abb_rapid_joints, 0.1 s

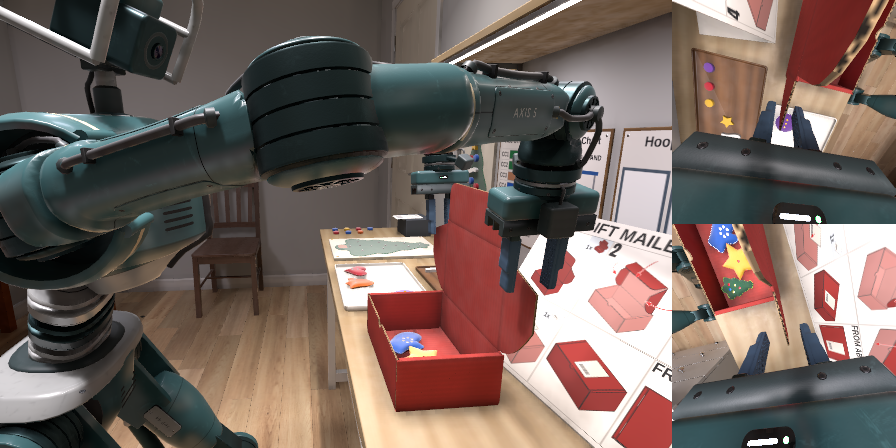R joints 107 32 -105 63 112 -84 -58, 595 -215 221, 6 16 -99, 100 -5 5, 44. L joints 94 14 -78 48 91 -97 -57, 612 111 213, 1 -14 -99, -100 3 -2, 24. Torso joints 360. Base. Camera 290 -640 398, 13 97 -22, 99 -13 -1
T_ROB_R: MoveAbsJ [107.2,32.2,-104.7,63.2,111.5,-84.3,-57.9], vmax, fine, tool0;
T_ROB_R: g_MoveTo 43.8;
T_ROB_L: MoveAbsJ [93.8,14.4,-78.5,48.4,90.7,-96.5,-57.3], vmax, fine, tool0;
T_ROB_L: g_MoveTo 24.0;
Set_torso [359.9];
Set_base [0.0,0.0,0.0];

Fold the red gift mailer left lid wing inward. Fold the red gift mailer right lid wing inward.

T_ROB_R: MoveAbsJ [105.7,32.5,-105.7,64.3,111.2,-81.8,-57.8], vmax, fine, tool0;
T_ROB_R: g_MoveTo 40.8;
T_ROB_L: MoveAbsJ [91.7,15.0,-78.6,49.9,89.9,-94.7,-56.9], vmax, fine, tool0;
T_ROB_L: g_MoveTo 24.1;
Set_base [0.0,0.2,0.0];
